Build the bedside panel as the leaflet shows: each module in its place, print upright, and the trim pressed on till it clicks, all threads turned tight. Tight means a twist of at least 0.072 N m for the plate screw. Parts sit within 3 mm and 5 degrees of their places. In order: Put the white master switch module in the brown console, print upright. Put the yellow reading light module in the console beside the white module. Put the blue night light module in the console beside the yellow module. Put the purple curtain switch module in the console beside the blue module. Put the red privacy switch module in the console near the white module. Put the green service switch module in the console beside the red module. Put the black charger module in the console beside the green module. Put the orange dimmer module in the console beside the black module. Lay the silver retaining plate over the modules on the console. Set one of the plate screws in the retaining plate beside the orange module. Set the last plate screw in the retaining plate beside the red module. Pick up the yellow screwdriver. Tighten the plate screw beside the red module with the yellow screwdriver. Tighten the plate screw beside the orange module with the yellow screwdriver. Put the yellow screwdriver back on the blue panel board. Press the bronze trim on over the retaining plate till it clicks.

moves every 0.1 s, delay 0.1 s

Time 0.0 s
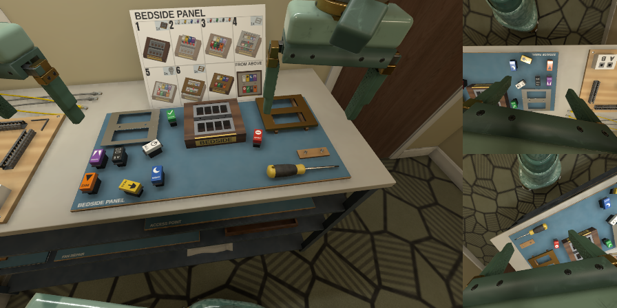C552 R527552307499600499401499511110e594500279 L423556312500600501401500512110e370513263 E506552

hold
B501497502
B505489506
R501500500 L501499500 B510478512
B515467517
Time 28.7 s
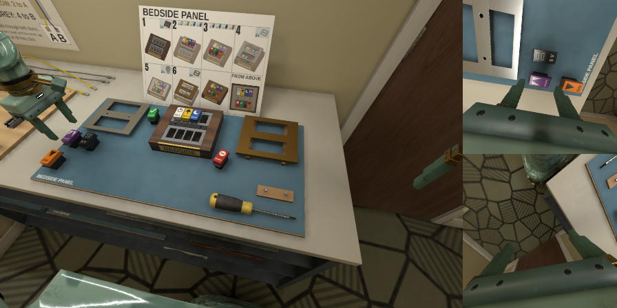C552 R595582284499600500419499559110e634528223 L383602350501600500474500404059e371537279 E512552

L501515500500497500500
L501517500
L500514500500499500500e502498504
L500509499e501499501
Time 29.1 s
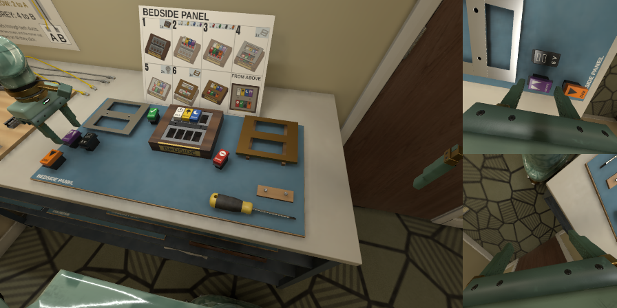C552 R595582284499600500419499559110e634528223 L383607350501600500476500403059e371538280 E512552

hold
L500500499
hold
L500499500500500500479
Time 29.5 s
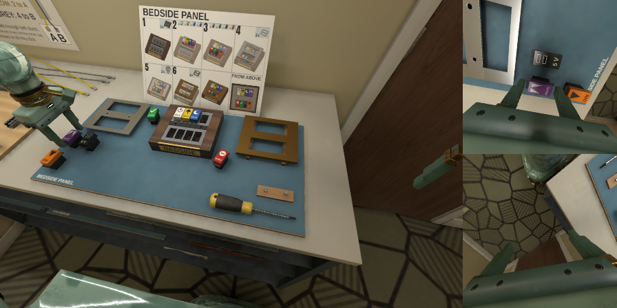C552 R595582284499600500419499559110e634528223 L383609350501600500477500403059e372538280 E512552

hold
hold
hold
L500498499
L500488499500500500491
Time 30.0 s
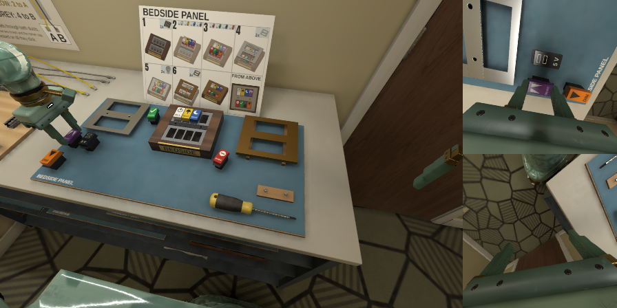C552 R595582284499600500419499559110e634528223 L383609350501600500477500403044e372538280 E512552

L501476500
L506467501
L513464503
L528474505
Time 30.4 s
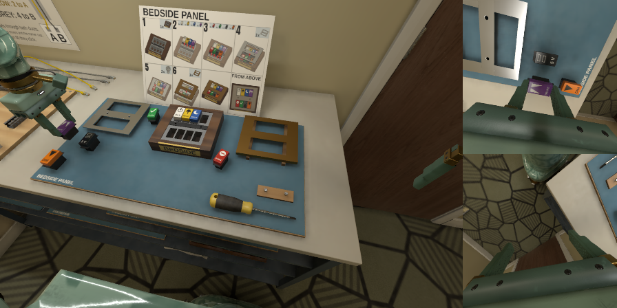C552 R595582284499600500419499559110e634528223 L386596351501600500477500403044e371535280 E512552

L542488508500499500500
L550497509e513491519
L551500509
L551499509
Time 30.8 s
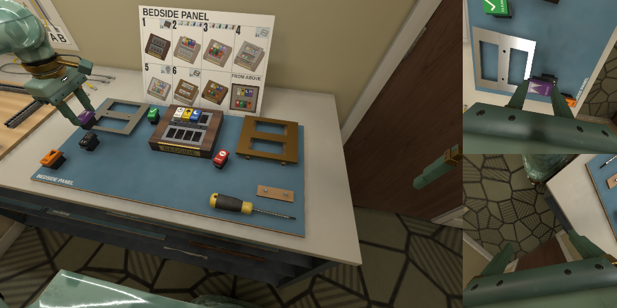C552 R595582284499600500419500559110e634528223 L406593354501600500478500403044e377532288 E512552

L552500508
L552500508500499500500
L551500509
L551500509
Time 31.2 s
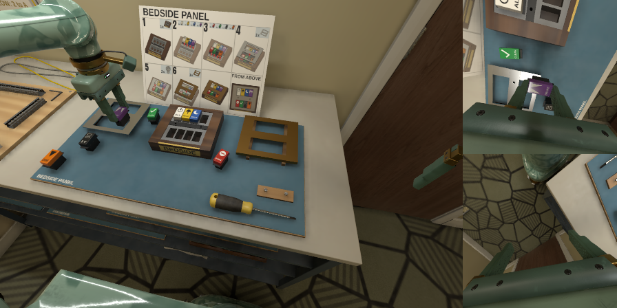C552 R595582284499600500419500559110e634528223 L429594358501600499479500402044e387530299 E512552

L551501509
L551500509
L551500509501499500500e536494521
L551500509e538494519
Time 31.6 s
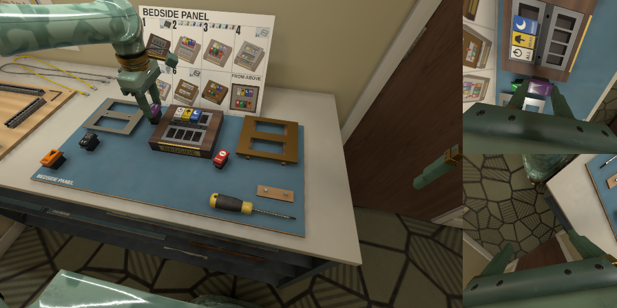C552 R595582284499600500419500559110e634528223 L451594361501600499479499402044e402528309 E512552

L551500509
L549500509
L546500508501500499500
L536500506
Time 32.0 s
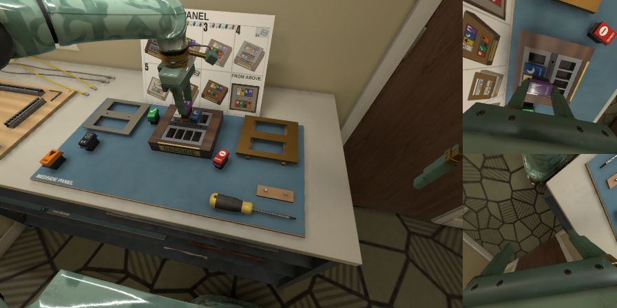C552 R595582284499600500419500559110e634528223 L470594365501600499479499402044e416527314 E512552

L525499504
L513499502
hold
hold
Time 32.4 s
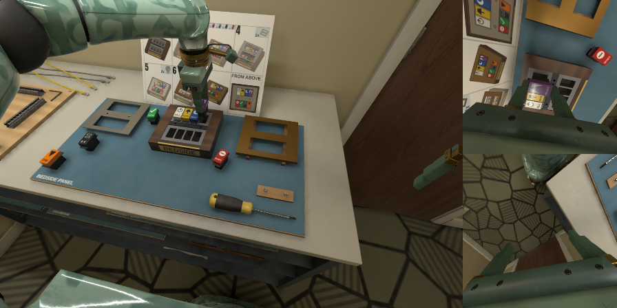C552 R595582284499600500419499559110e634528223 L480594366501600500480500402044e426528317 E512552

hold
hold
hold
L500506499500499500500
L500512499499499500500
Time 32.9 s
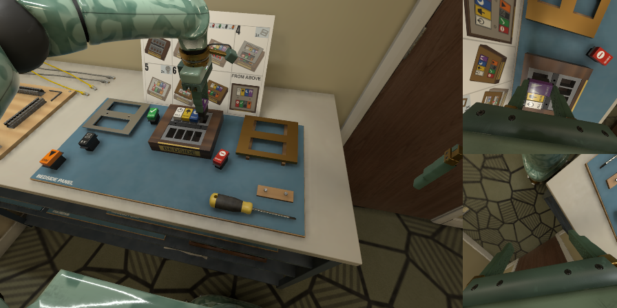C552 R595582284499600500419499559110e634528223 L479595366501600500480500402044e426528317 E512552

L500513500
L500511500
L499512499
L500513499
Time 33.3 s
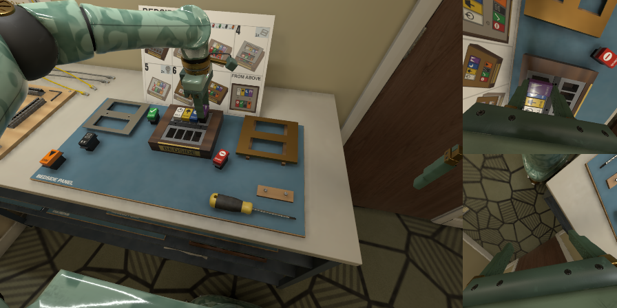C552 R595582284499600500419499559110e634528223 L479601366501600499480499402044e427532318 E512552

L500513499
L500512500
L500507500
L500502499
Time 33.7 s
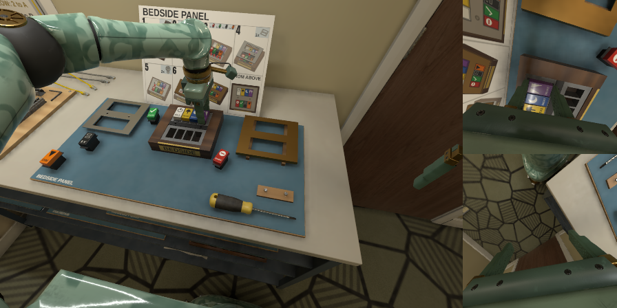C552 R595582284499600500419499559110e634528223 L480606366501600499481499402044e428534318 E512552

hold
hold
L500501499500500500510
L500501499500500500508
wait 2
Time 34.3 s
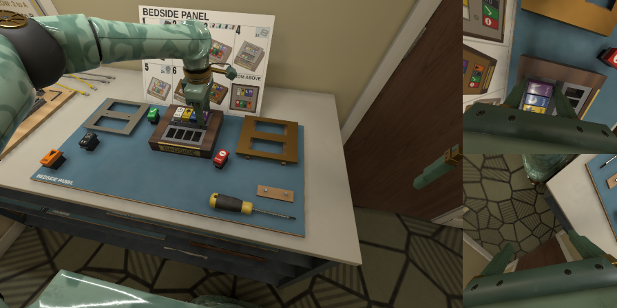C552 R595582284499600500419499559110e634528223 L480606366501600499481499402052e428535318 E512552

L500493499
L500482499
L504479489500503500500
L511485471500508500503
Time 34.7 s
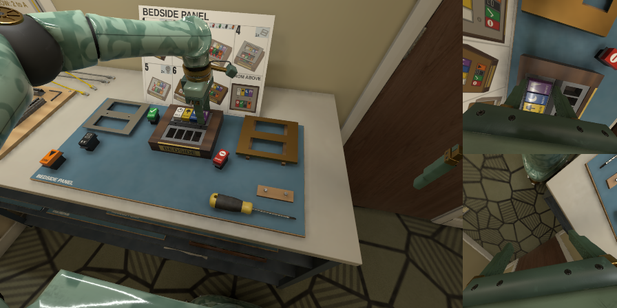C552 R595582284499600500419499559110e634528223 L480603366501600499480499402052e427533318 E512552

L516494457501511500505
L518500451500512500500
L519504450500513500500
L519506452500513500500
